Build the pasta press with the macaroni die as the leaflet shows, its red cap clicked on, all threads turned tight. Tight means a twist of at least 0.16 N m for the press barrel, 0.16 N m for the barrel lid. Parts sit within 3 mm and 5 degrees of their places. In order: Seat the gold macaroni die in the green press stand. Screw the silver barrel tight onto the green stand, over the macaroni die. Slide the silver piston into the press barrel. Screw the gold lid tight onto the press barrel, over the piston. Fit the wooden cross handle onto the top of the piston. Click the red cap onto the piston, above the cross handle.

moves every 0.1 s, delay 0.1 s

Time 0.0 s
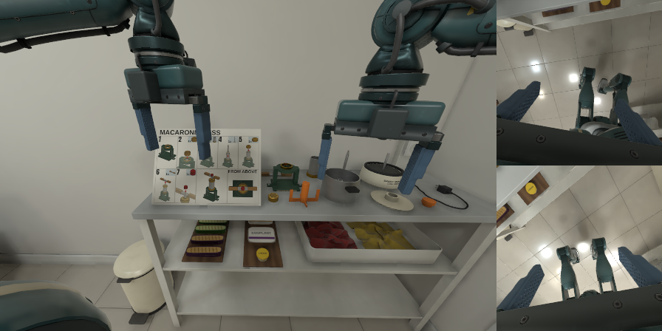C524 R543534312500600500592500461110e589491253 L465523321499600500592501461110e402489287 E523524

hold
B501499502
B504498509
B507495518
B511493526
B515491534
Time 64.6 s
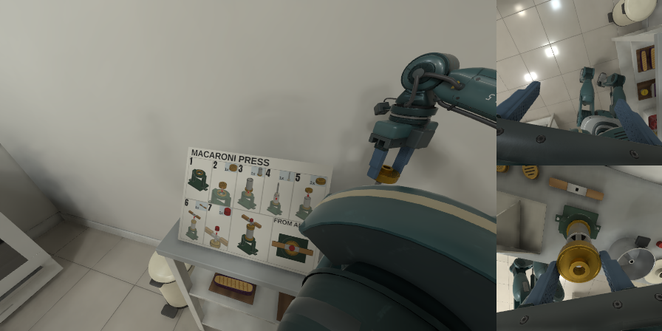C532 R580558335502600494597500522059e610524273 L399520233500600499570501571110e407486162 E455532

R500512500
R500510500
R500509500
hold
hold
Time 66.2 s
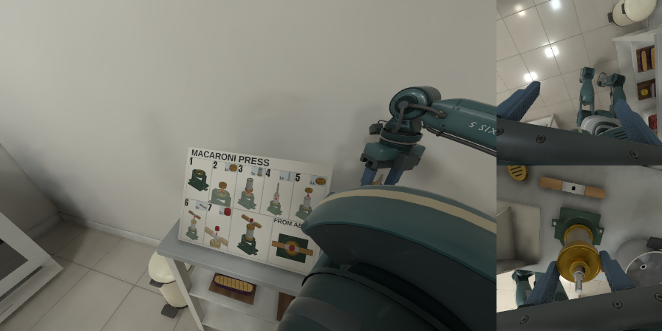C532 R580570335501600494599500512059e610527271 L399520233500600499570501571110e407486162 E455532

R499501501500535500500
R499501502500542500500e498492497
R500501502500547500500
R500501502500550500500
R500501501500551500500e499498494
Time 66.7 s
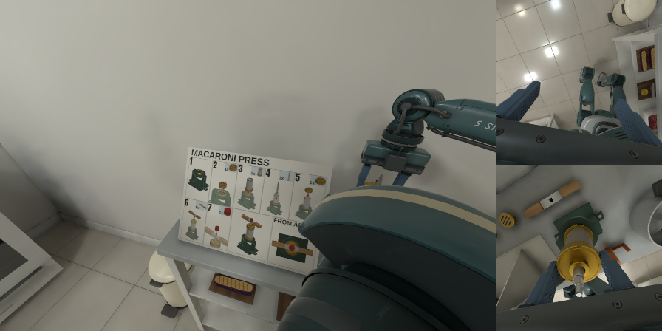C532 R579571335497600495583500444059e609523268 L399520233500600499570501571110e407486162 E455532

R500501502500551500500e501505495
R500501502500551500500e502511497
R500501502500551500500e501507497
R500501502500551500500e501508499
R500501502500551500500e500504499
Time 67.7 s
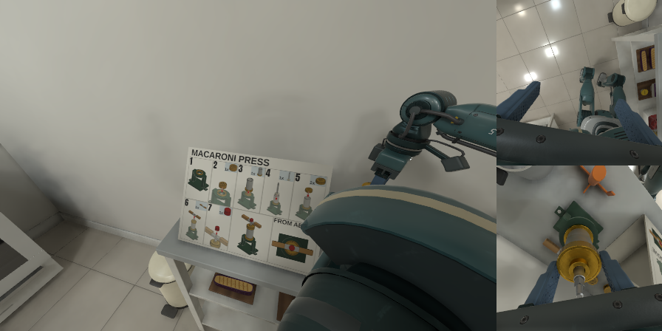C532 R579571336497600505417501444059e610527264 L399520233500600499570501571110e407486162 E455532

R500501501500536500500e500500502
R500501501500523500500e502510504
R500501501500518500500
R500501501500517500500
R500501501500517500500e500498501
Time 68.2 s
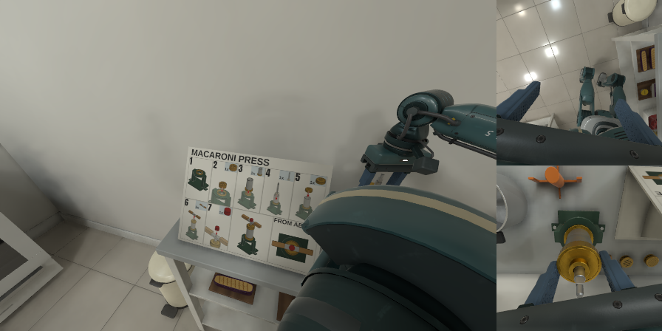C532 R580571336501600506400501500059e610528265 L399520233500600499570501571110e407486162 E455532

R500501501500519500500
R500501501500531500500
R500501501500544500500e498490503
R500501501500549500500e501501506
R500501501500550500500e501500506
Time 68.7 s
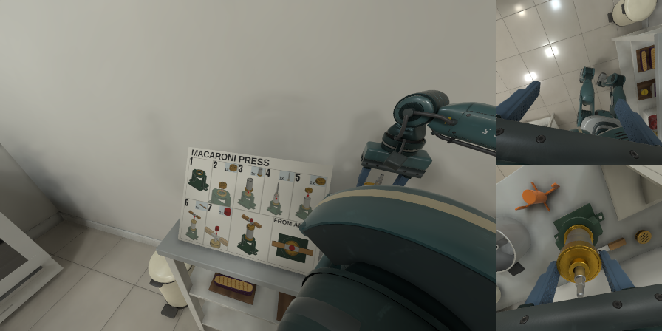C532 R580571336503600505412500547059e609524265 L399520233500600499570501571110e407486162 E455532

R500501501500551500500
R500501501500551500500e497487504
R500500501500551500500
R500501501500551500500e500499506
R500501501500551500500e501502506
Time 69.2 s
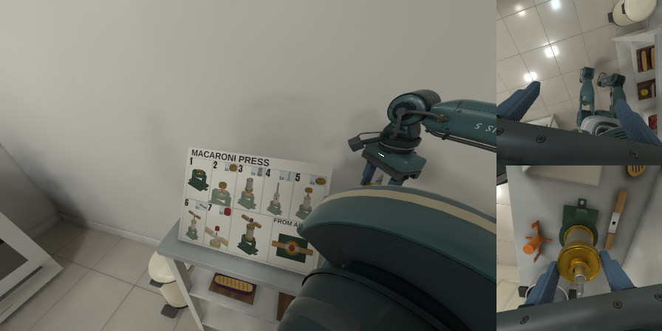C532 R580571335506600500498500600059e608520267 L399520233500600499570501571110e407486162 E455532

R500500501500549500500
R500500501500540500500
R500500501500529500500e498494502
R500500502500516500500
hold
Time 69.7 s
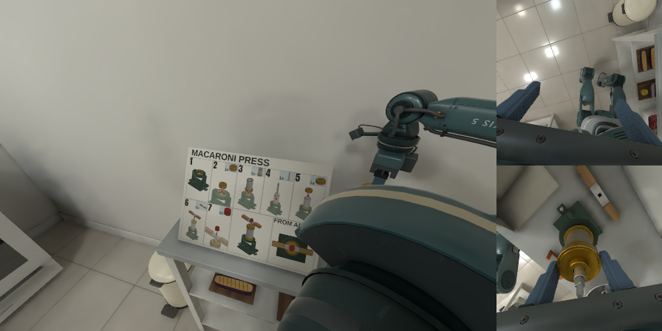C532 R580572335504600496567500574059e608517268 L399520233500600499570501571110e407486162 E455532

hold
R500500501500500500500
hold
hold
hold
R500500500500500500500
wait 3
R500500500500499500510
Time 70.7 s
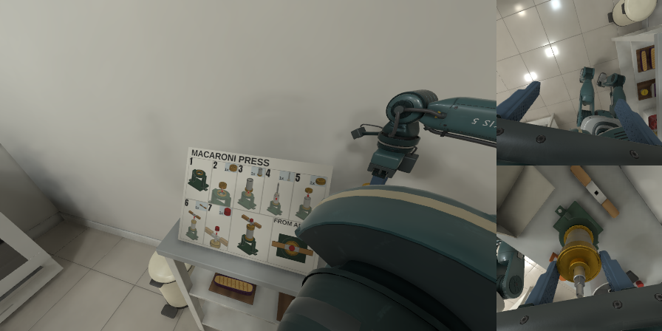C532 R580572335504600496574500567059e608517268 L399520233500600499570501571110e407486162 E455532

R500500501500498500500
R501501501500495500500
R501501501500480500500
R500500501500464501500e503510500
R500500501500454501500
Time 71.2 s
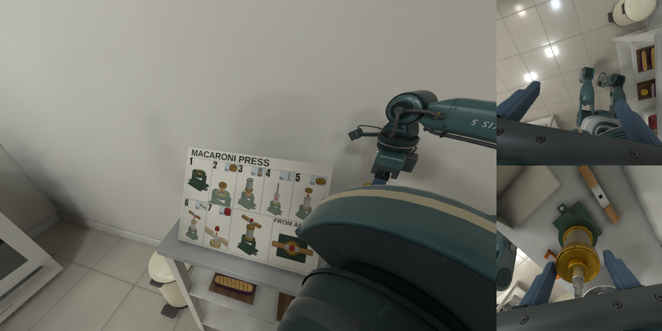C532 R580572335505600497558500582069e608518268 L399520233500600499570501571110e407486162 E455532

R500500500500450500500e504516499
R500500500500449500500
R500500501500448501500
R500500501500448501500e503515499
R499500500500448501500
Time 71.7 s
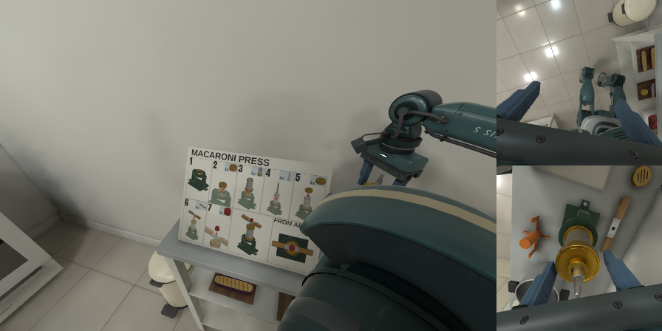C532 R580572336504600501466500594069e610526268 L399520233500600499570501571110e407486162 E455532

R499501500500448500500
R500501500500448500500e502515500
R500500500500448500500
R500500501499448501500
R499500500499448500500e501512505
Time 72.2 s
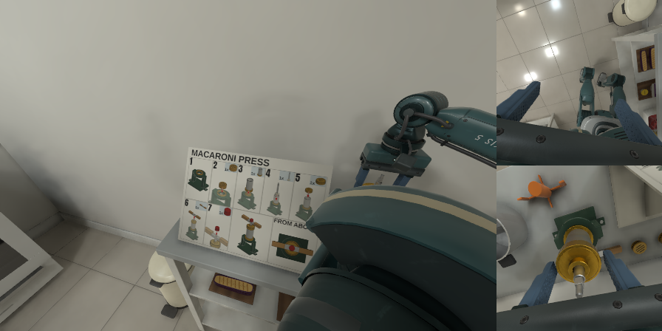C532 R580572336501600504403500522069e611534268 L399520233500600499570501571110e407486162 E455532

R499500500500448500500
R500500500500448500500
R500500500500448500500e501510503
R500500499500448500500e500502501
R500500500500448500500
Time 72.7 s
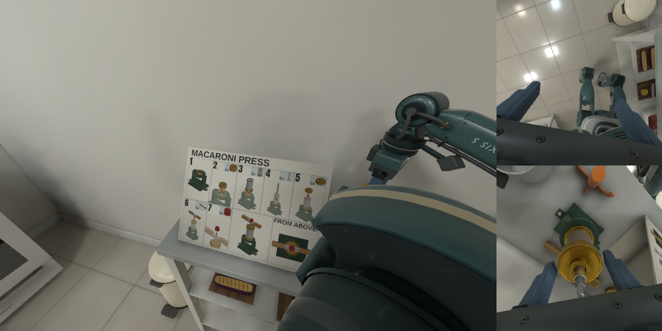C532 R579572336498600503428500430069e612539270 L399520233500600499570501571110e407486162 E455532

R500500499500448499500
R500500500500449499500e500494500
R500500500500449500500e499489500
R500500499500448500500
R500500499500448499500
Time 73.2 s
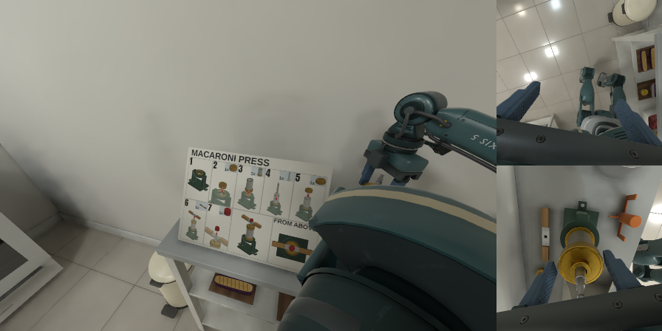C532 R580572336498600500519500402069e612537270 L399520233500600499570501571110e407486162 E455532

R500500500500448499500e500496501
R500500501500448500500
R500500500501448500500
R500500500501448500500e500500499
R500500500500449500500e500494498
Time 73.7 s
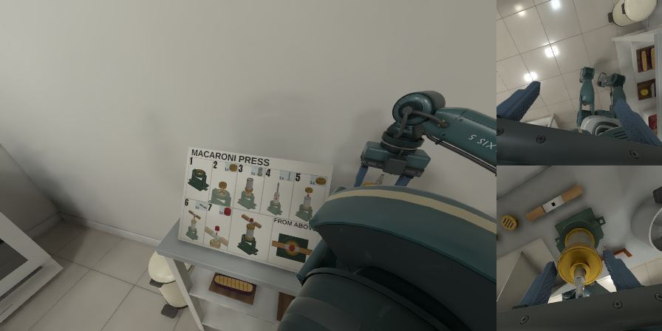C532 R580572336500600500593500463069e612537270 L399520233500600499570501571110e407486162 E455532

R500500500500455500500
R500500500500465500460
R500500500500480500460
R500500500501497500460
R500500500500517500490
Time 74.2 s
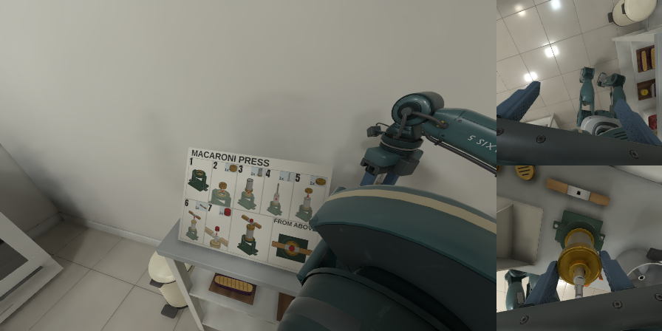C532 R580572336500600500597500524059e612537270 L399520233500600499570501571110e407486162 E455532

R500500500500532500490
R500500500500543500490e499493498
R500500500500550500500
R500500500500553500500e499492497
R500500500500553500500
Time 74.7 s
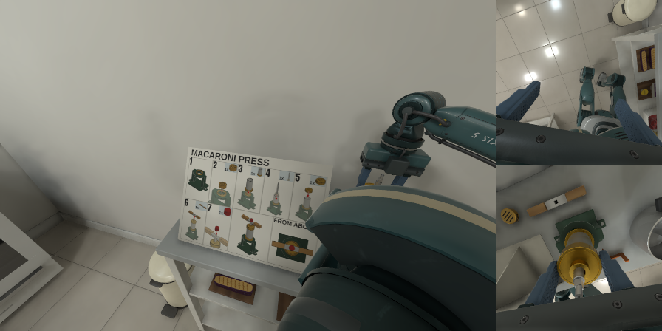C532 R580572336500600500593500462058e611533269 L399520233500600499570501571110e407486162 E455532

R500500501500553499500
R499500501500554499500
R499500501500554500500e497487499
R499500501499553500500
R499500501499553500500e497487501
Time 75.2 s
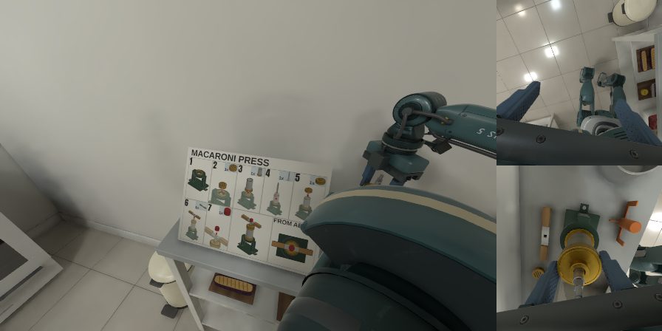C532 R580572336500600500506500400058e610527267 L399520233500600499570501571110e407486162 E455532

R499500502499553500500
R499500502499553500500e500498502
R499500502500553500500e501503502
R499500502500553500500e500499501
R499500503500553500500e501502502
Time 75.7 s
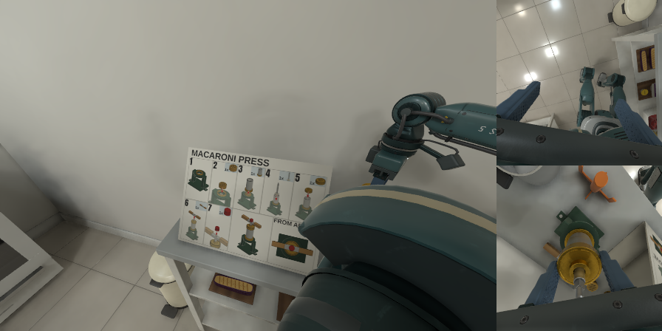C532 R580572335500600500418500442058e609523266 L399520233499600499570501571110e406486162 E455532

R500500503500553500500e500499501
R500500503501554500500e500501501
R500500503501554500500e501504501
R500500503501553500500
R501500503501553500500e500502502
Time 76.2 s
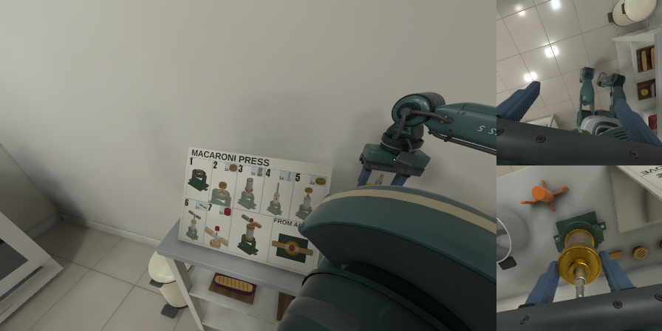C532 R580572335500600499405500530058e609523267 L399520233500600499570501571110e407486162 E455532

R501500503500553500500e501504502
R501500502500553499500e500499501
R501500502500554499500e501503501
R501500502500554499500
R501500502500553499500e500500501
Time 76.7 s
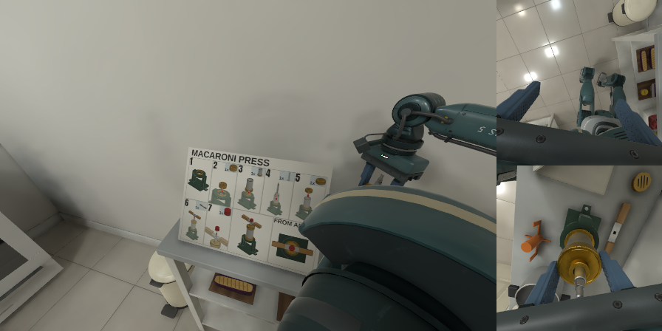C532 R579573335499600500475500597058e609524266 L399520233500600499570501571110e407486162 E455532

R501500502500553499500e501504502
R501500502500552499500
R501500502500544499500e498491500
R501500501499533500511
R501500501500518500500
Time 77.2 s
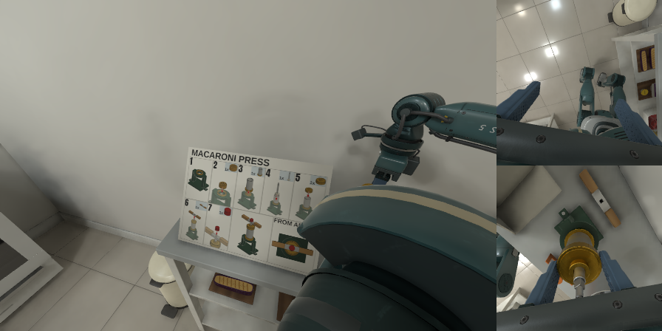C532 R579573336500600500569500572059e609521266 L399520233500600499570501571110e407486162 E455532

R501500501500502499500
R500499500500483500500
R500500500500467500500e503511502
R500500500500458500500
R500500500500455500500
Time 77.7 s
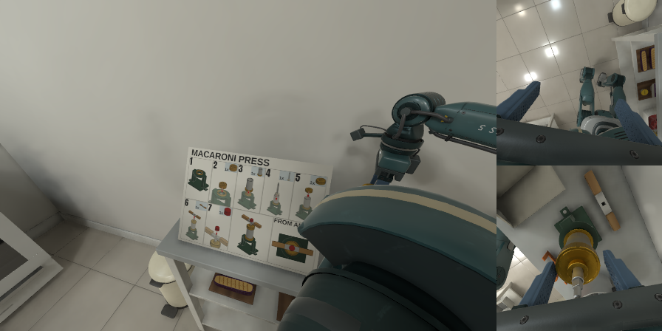C532 R580572336500600500557500582069e609522266 L399520233500600499570501571110e407486162 E455532

R500500500500454500500e503513503
R500501500500454500500
R500501500500453500500
R500500500500454500500e502512504
R500500499500460500500
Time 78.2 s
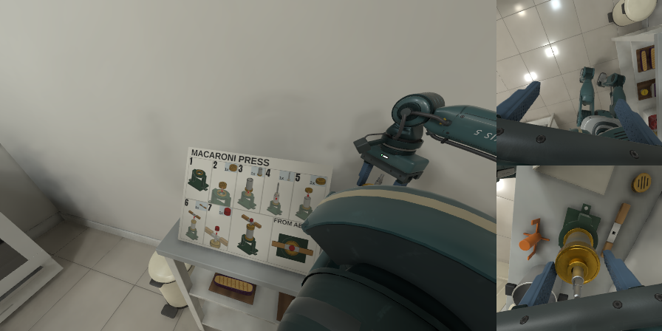C532 R580572336500600500473500596069e610528268 L399520233500600499570501571110e407486162 E455532

R500500500500469500460
R500500500500483500460
R500500500500495500460
R500500500500500500460
R499500501500501500490
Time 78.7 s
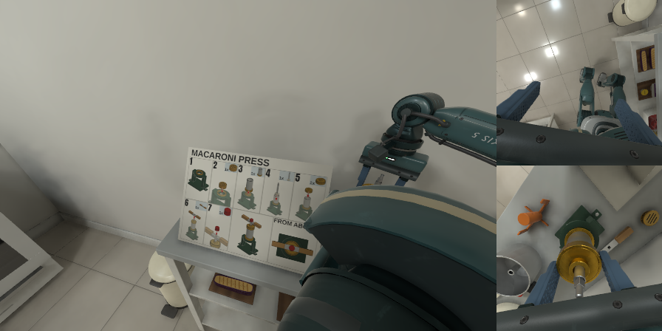C532 R580573336500600500432500573058e611531268 L399520233500600499570501571110e407486162 E455532

R499500501500500500490
R499500501500500500490
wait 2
R499500501500513500500
R499500501500528500500e500497499
R499500501500540500500
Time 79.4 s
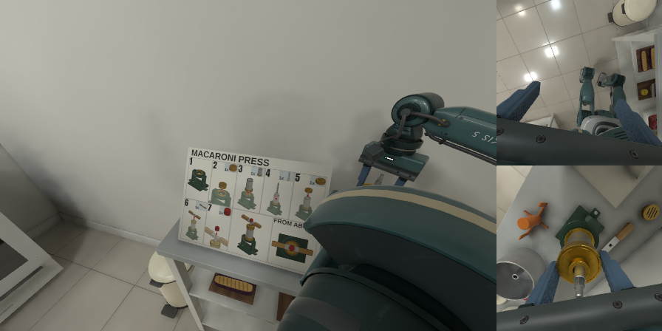C532 R580573336500600500438500579058e611531268 L399520233500600499570501571110e407486162 E455532

R499500501500548500500
R499500501500547500500e498490498
R499500501500541500500
R499500502500533500500
R499500502500526500500
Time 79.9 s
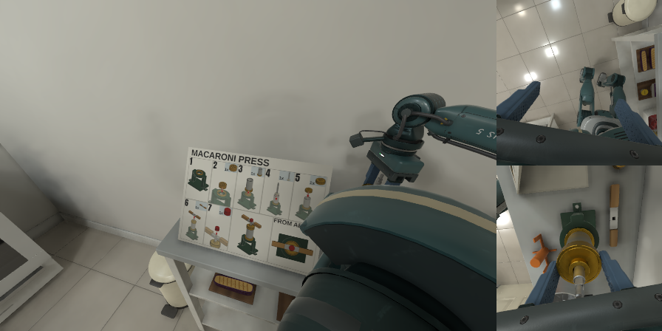C532 R580573335500600500518500598058e610526267 L399520233500600499570501571110e406486162 E455532

R499499502500520500500e499495500
R499499502500514500500
R499499502500508500500
R499499502500504500500
hold
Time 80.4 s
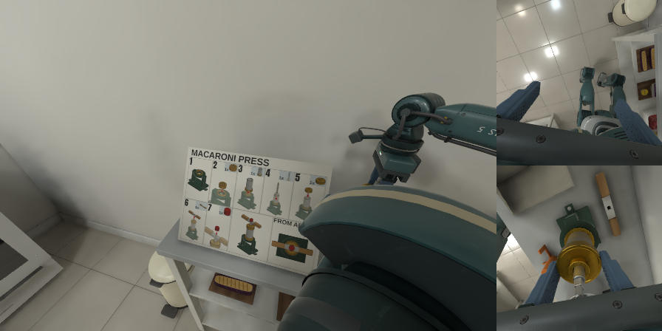C532 R580573335500600500542500591058e609523266 L399520233500600499570501571110e407486162 E455532

hold
R500500500500500500500
hold
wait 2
R499500501500500500513
hold
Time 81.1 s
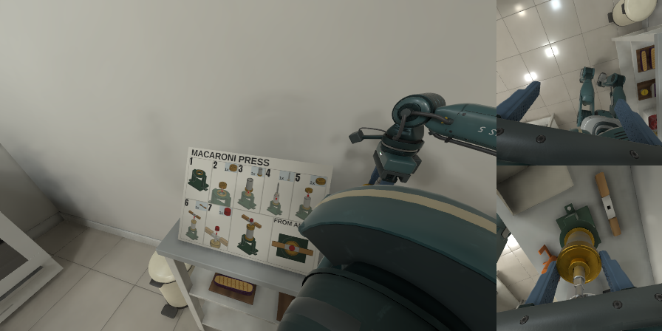C532 R580573335500600500542500591059e609523266 L399520233500600499570501571110e407486162 E455532

R500500500
hold
R501497500500501500500
R500488501500502500500
R499477501
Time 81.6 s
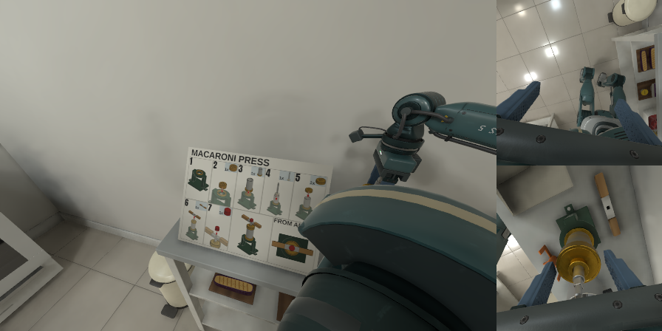C532 R580572335500600500543500590071e609523266 L399520233500600499570501571110e407486162 E455532

R499467501
R500460499e498491503
R499458495e497490502
R497464492e497490498
R497474491
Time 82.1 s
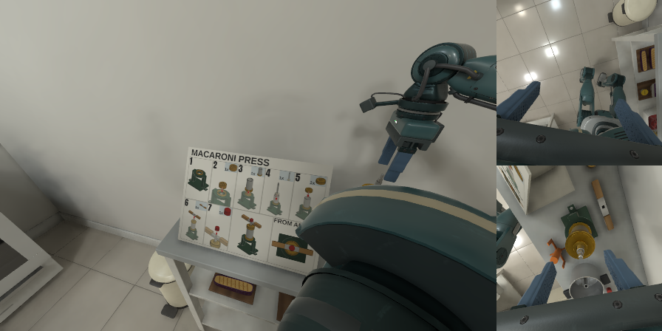C532 R579552334500600500544500590071e608518268 L399520233500600499570501571110e407486162 E455532

R499485493
R500494497
hold
hold
hold
B498499500
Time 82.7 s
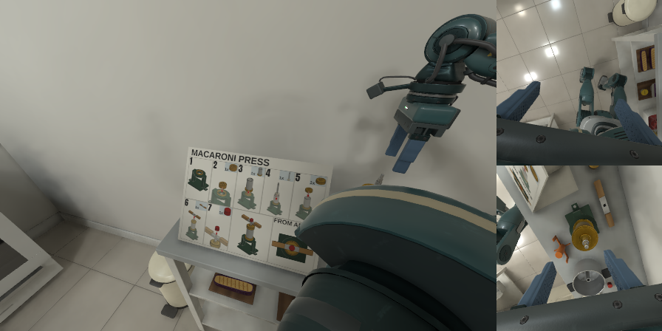C532 R579546332500600500544500590071e607515266 L399520233500600499570501571110e407486162 E455532

B491494499
B480487497
B468481495
B458475493
B452471493
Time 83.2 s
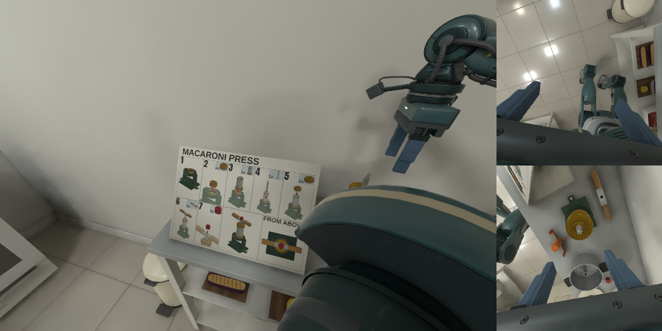C532 R579546332501600499544500590071e607515266 L399520233500600499570501571110e407486162 E455532

B450469493
B450470492
B453472492
B458475494
B467480496
